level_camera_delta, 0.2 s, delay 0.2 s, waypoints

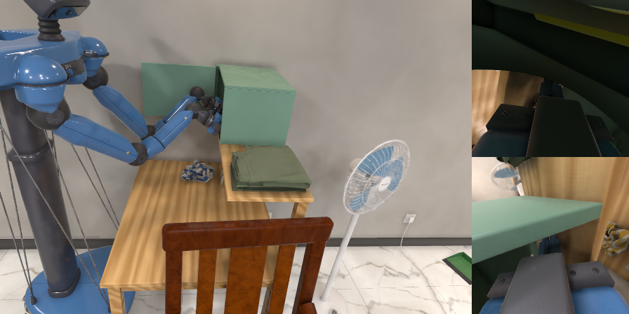R 49 571 1291, 88 47 9, -45 88 -14, 3. L 25 568 1514, 79 56 24, 51 -82 25, 3. Base. Camera 932, 5 47 88, 99 -10 0

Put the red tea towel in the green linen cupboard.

R488506498502501505498 L488506500501501504499 B500499500
